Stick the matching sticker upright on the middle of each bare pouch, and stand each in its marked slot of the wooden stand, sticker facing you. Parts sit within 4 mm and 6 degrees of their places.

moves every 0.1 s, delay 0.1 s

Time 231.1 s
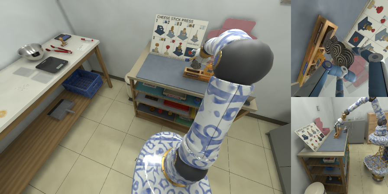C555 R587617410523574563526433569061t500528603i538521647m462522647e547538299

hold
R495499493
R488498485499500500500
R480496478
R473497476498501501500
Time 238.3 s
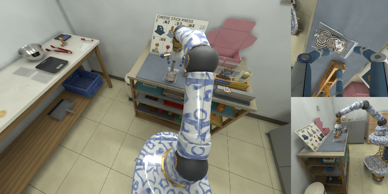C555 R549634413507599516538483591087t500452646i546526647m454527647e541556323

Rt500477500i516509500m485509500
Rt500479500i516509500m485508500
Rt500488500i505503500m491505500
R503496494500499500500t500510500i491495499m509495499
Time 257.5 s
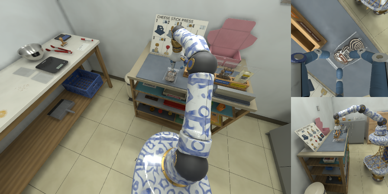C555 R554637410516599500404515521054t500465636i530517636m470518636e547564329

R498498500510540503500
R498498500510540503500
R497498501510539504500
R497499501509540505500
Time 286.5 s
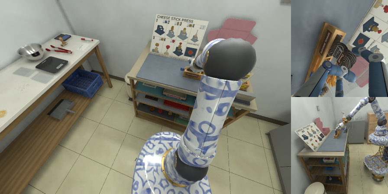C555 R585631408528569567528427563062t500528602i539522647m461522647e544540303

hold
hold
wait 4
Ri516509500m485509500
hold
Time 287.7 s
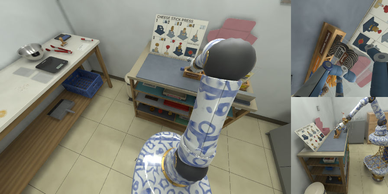C555 R585631408528568567528427563088t500528602i557533647m447530647e544540303

hold
Rt500500497
Rt500499497
Rt500499497
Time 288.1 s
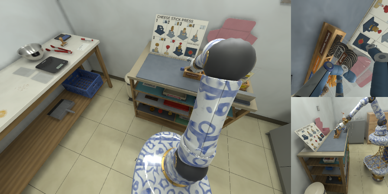C555 R585631408528569567528427563088t500528600i558533647m447531647e544540303

hold
Rt500500499
hold
Rt500500501
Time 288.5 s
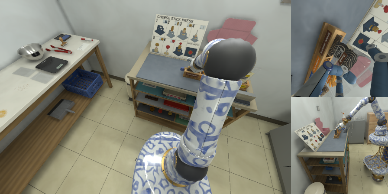C555 R585631408528569567528427563088t500527599i558533647m447531647e544540303

Rt500500501
Rt500500502
Rt500501502
Rt500501501
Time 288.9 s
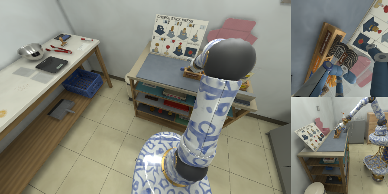C555 R585631408528568567528427563088t500527601i558533647m447531647e544540303

Rt500500498
Rt500499497
hold
hold
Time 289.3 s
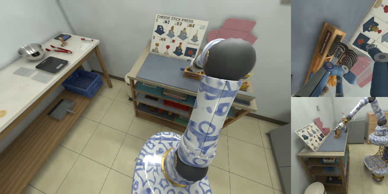C555 R585631408528568567528427563088t500527599i558533647m447531647e544540303

hold
hold
hold
Rt500500501
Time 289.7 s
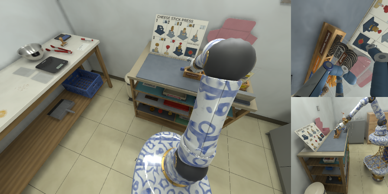C555 R585631408528569567528427563088t500527598i558533647m447531647e544540303

hold
hold
Rt500501502
Rt500501501
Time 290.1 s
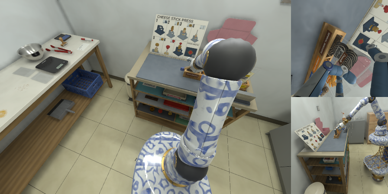C555 R585631408528569567528427563088t500527600i558533647m447531647e544540303

Rt500500498
R499498496t500499497
R496494488
R492489478499500500500
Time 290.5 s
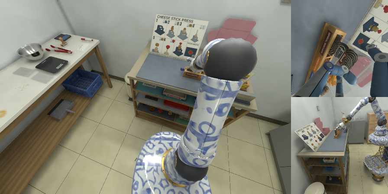C555 R585630405528569567528427563088t500527597i558533647m447531647e543539301

R489483470498500501500
R488478464492499503500
R487474460484498505500t500500501
R487472462481497506500
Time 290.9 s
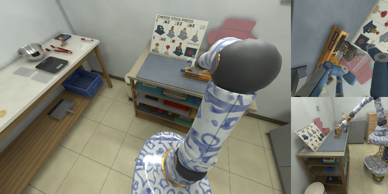C555 R580622391524576560529435570088t500527597i558533647m447531647e542533286

R487474467482497506500t500501502
R490479474486498505500
R493485481492499503500t500501502
R496491489496499502500t500501502
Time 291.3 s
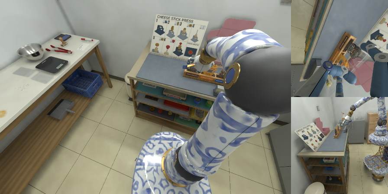C555 R575613380517587546530451582088t500528600i558533647m447531647e541530277

R499496495t500500501
Rt500499498
hold
Rt500499497
Rt500477530i476487500m519489500
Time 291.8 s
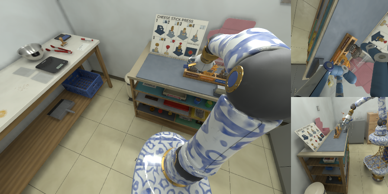C555 R575612378516588544530453583088t500527599i558533647m447531647e541530277

Rt500439547i481489500m514492500
Rt500427543i490494500m507496500
Rt500442520i506503499m493504499
Rt500468505i513507500m487508500
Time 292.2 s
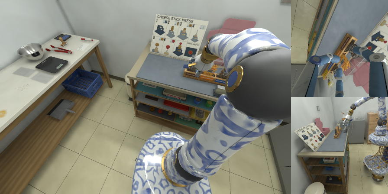C555 R575612378516588544530453583070t500467646i542524647m459524647e541530277

Rt500478501i515509500m484509500
Rt500477499i516509500m484509500
Rt500475498i516510499m484509499
Rt500481499i514508499m486508499
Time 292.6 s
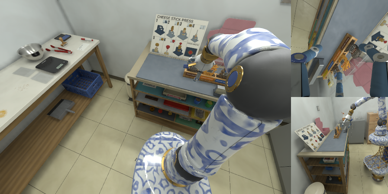C555 R575612378516588544530453583119t500434647i559534647m441534647e541530277

Rt500488500
Rt500495500
Rt500500501
Rt500499500
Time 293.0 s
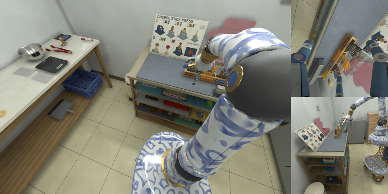C555 R575612378516588544530453583142t500418647i571541646m429541646e541530277

hold
hold
hold
hold
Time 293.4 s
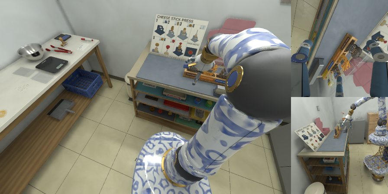C555 R575612378516588544530453583142t500418647i571541646m429541646e541530277

hold
hold
hold
hold
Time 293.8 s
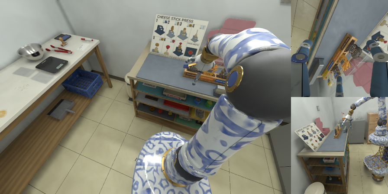C555 R575612378516588544530453583142t500417647i571541646m429541646e541530277

done
